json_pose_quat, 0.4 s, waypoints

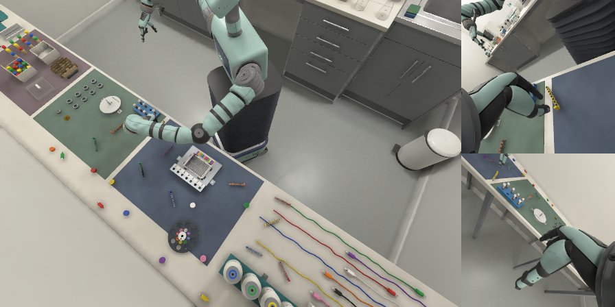R 400 -402 192, 0 0 -100, 88 48 0, 60, tips 13 -10 103, 13 89 103, 5 37 62. L 540 111 74, 0 0 -100, 45 90 0, 7, tips 13 -25 105, 13 -54 106, 5 -36 62. Base. Camera 372 776 1012, -13 -36 -92, -92 39 -2
{"right": {"position": [0.400, -0.402, 0.192], "rotation": [0.002, -0.508, -0.861, -0.001], "gripper": 0.060, "thumb": [0.013, -0.010, 0.103], "index": [0.013, 0.089, 0.103], "middle": [0.005, 0.037, 0.062]}, "left": {"position": [0.540, 0.111, 0.074], "rotation": [0.000, -0.229, -0.973, 0.000], "gripper": 0.007, "thumb": [0.013, -0.025, 0.105], "index": [0.013, -0.054, 0.106], "middle": [0.005, -0.036, 0.062]}, "base": [0.000, 0.000, 0.000]}

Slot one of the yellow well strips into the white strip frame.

{"right": {"rotation": [0.002, -0.508, -0.861, 0.000], "gripper": 0.061, "thumb": [0.013, -0.011, 0.103], "index": [0.013, 0.089, 0.104]}, "left": {"position": [0.540, 0.113, 0.025], "gripper": 0.008, "index": [0.013, -0.054, 0.105]}}
